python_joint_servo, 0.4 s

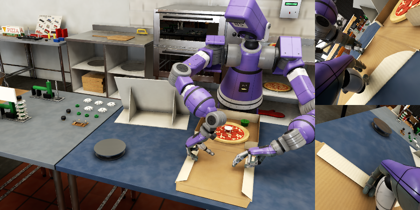R joints 107 33 -110 82 74 -89 150, 526 -224 833, 0 18 -98, -13 -98 -18, 54, tips -18 -23 109, 20 46 119, 4 47 117, -10 41 65. L joints 73 24 -56 69 96 -58 -87, 560 7 835, 27 -26 -93, 21 96 -21, 32, tips 20 -67 110, 21 -113 121, 4 -115 124, -10 -44 55. Torso joints 443. Base. Camera 1591 -200 1570, -90 -17 -41, -19 98 1
right.servo_j([1.875, 0.575, -1.918, 1.424, 1.295, -1.559, 2.624])
right.gripper.move(0.054)
right.move_thumb(-0.018, -0.023, 0.109)
right.move_index(0.020, 0.046, 0.119)
right.move_middle(0.004, 0.047, 0.117)
right.move_ring(-0.010, 0.041, 0.065)
left.servo_j([1.283, 0.420, -0.981, 1.203, 1.673, -1.008, -1.514])
left.gripper.move(0.032)
left.move_thumb(0.020, -0.067, 0.110)
left.move_index(0.021, -0.113, 0.121)
left.move_middle(0.004, -0.115, 0.124)
left.move_ring(-0.010, -0.044, 0.055)
torso.move(0.443)
base.move(0.000, 0.000, 0.000)

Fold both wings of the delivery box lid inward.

right.servo_j([1.927, 0.671, -1.902, 1.512, 1.299, -1.601, 2.609])
right.gripper.move(0.058)
right.move_thumb(-0.020, -0.024, 0.108)
right.move_index(0.022, 0.045, 0.119)
right.move_middle(0.002, 0.054, 0.122)
left.servo_j([1.297, 0.453, -0.957, 1.227, 1.695, -1.048, -1.512])
left.gripper.move(0.037)
left.move_thumb(0.020, -0.062, 0.113)
left.move_index(0.021, -0.114, 0.121)
